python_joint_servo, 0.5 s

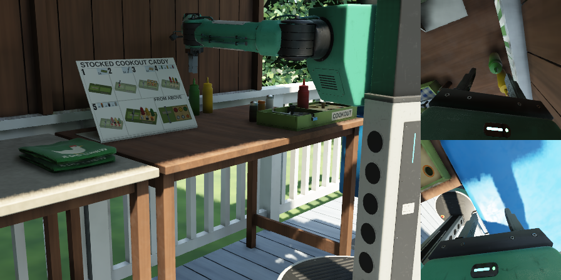R joints 109 97 -90 125 -81 107 -160, 365 -492 1030, 0 -1 -100, 18 -98 1, 63. L joints 94 31 -84 52 -92 98 -77, 775 322 1004, -1 0 -100, 99 -14 -1, 69. Torso joints 578. Base. Camera -1181 1057 1142, 90 -38 -21, -39 -92 0
right.servo_j([1.903, 1.685, -1.569, 2.187, -1.414, 1.865, -2.794])
right.gripper.move(0.063)
left.servo_j([1.633, 0.535, -1.461, 0.907, -1.613, 1.718, -1.343])
left.gripper.move(0.069)
torso.move(0.578)
base.move(0.000, 0.000, 0.000)

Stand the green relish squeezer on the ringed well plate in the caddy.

left.servo_j([1.628, 0.483, -1.467, 0.824, -1.620, 1.698, -1.673])
